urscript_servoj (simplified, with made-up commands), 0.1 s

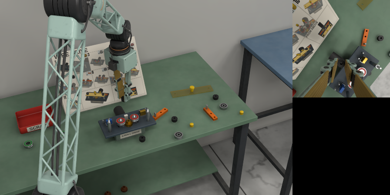R joints 37 23 111 0 45 24, 570 -405 146, 2 -1 -100, -88 -48 -1, 27. Torso joints 9. Base. Camera -893 1 1298, 75 -26 -61, -36 -93 -4
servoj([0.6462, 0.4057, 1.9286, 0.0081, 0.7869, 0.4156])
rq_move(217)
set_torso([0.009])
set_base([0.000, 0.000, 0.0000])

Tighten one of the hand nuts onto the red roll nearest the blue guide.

servoj([0.6547, 0.3476, 1.9974, 0.0013, 0.7944, 0.1326])
rq_move(255)
